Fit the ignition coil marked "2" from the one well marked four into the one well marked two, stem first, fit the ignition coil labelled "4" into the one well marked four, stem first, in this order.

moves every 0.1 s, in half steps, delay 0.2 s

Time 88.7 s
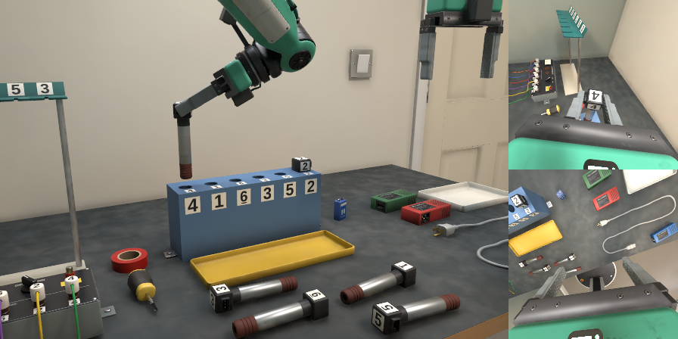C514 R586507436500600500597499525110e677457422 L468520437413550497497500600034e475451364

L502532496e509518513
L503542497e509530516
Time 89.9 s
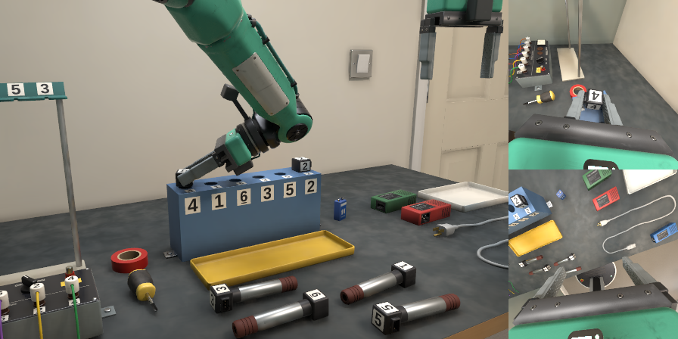C514 R586507436501600500597499525110e677457422 L467550437413550497497501600034e479469371

hold
hold
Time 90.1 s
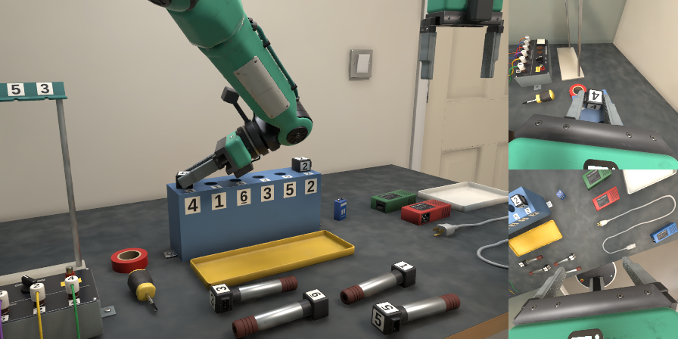C514 R586507436500600500597500525110e677457422 L467551438413550497497501600034e479470371

L502498496500500500512
L502496496500500500516
hold
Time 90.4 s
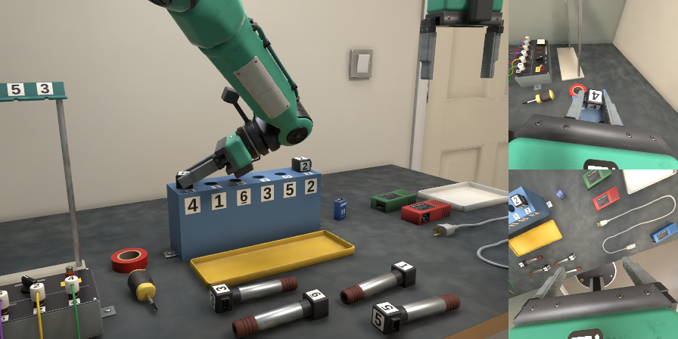C514 R586507436500600500597500525110e677457422 L467551438413549497497501600034e479470371

L501492499
L506480497e506488503
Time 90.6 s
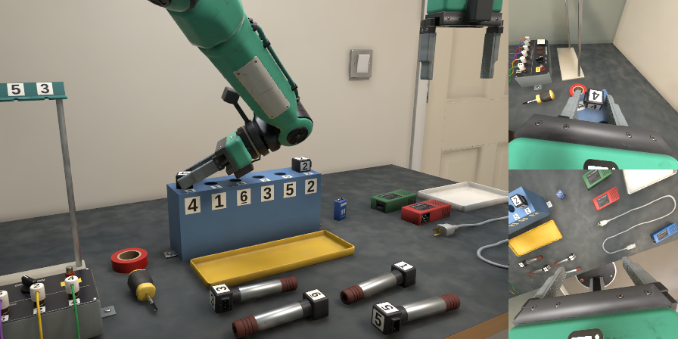C514 R586507436501600500597499525110e677457422 L468551437413549497497501600050e479470371

L511464498e506480503
L521440500e504466499
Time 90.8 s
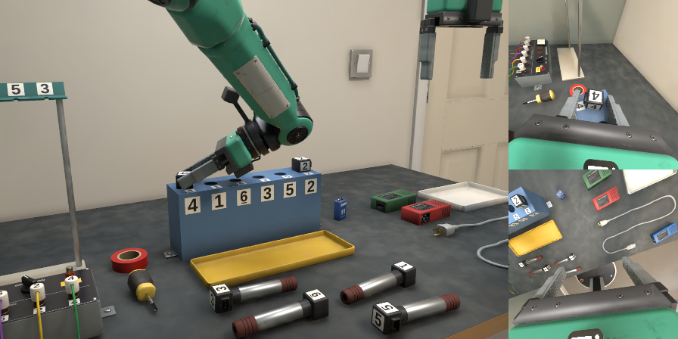C514 R586507436501600500597499525110e677457422 L468551437413549497497501600050e479470371

L533420500e506456497
L543410499e510452499
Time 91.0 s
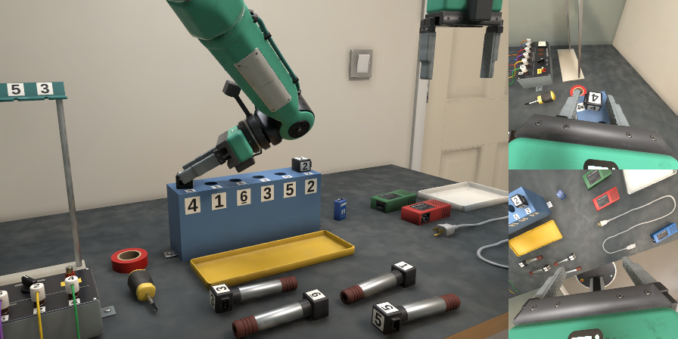C514 R586507436501600500597499525110e677457422 L469547437413549497497501600050e479467371

L548412500e515456502
L547422501e518464505
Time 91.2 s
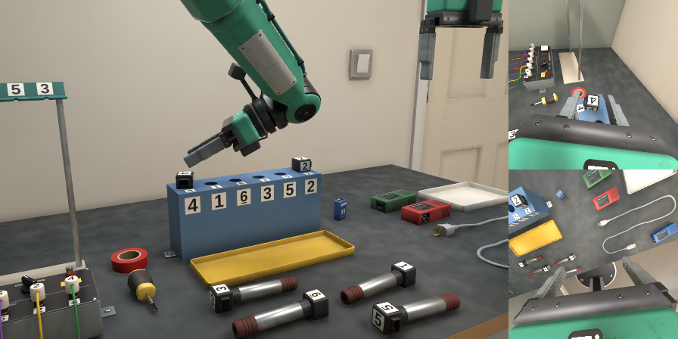C514 R586507436501600500597499525110e677457422 L472539438413550497497501600050e479462370

L541436501e518470505
L530454500
